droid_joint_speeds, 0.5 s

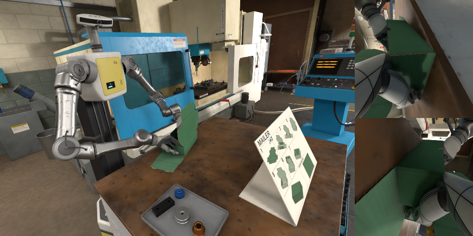R joints 10 37 -55 105 -13 -23 -20, 558 -117 874, 82 -6 -57, 7 100 0, 1, tips 17 40 134, 25 58 135, 5 56 135, -11 56 131. L joints 14 36 -52 107 21 -27 -50, 574 100 872, 77 -5 -64, 8 100 1, 5, tips 17 -40 133, 24 -61 134, 7 -62 135, -11 -62 131. Torso joints 874. Base. Camera 867 -887 1404, -33 87 -36, 94 32 -9

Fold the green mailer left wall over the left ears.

[0.00, 0.00, 0.00, 0.00, 0.00, 0.00, 0.00, 0.71, -0.006, -0.031, 0.000, 0.000, 0.032, 0.000, 0.002, 0.036, 0.000, 0.000, 0.033, 0.000, 0.00, 0.00, 0.00, 0.00, 0.00, 0.00, 0.00, 1.00, 0.000, 0.000, 0.000, 0.000, 0.000, 0.000, 0.000, 0.000, 0.000, 0.000, 0.000, 0.000, 0.000, 0.000, 0.000, 0.000]
